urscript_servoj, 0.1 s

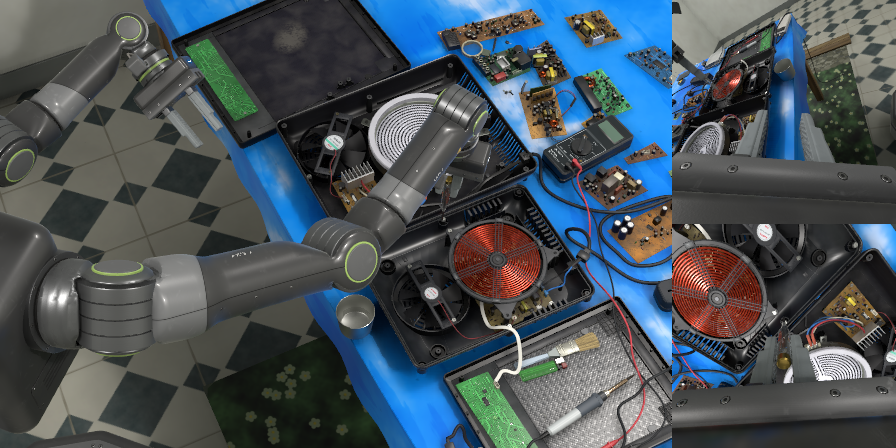R joints 49 41 45 34 -100 162, 630 -518 185, 4 4 -100, -4 100 4, 14. L joints 55 -7 44 65 -100 55, 576 -108 223, -38 -80 -46, -60 59 -54, 35. Torso joints 694. Camera -436 -742 1699, 51 20 -83, 34 -94 -2
servoj([0.8601, 0.7161, 0.7852, 0.5904, -1.7379, 2.8239]) # right
rq_move(223) # right
servoj([0.9662, -0.1277, 0.7681, 1.1360, -1.7393, 0.9681]) # left
rq_move(174) # left
set_torso([0.694])

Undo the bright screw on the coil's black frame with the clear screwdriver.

servoj([0.9201, 0.6966, 0.6491, 0.5006, -1.6881, 2.9246]) # right
rq_move(255) # right
servoj([0.9655, -0.1278, 0.7698, 1.1363, -1.7403, 0.9689]) # left
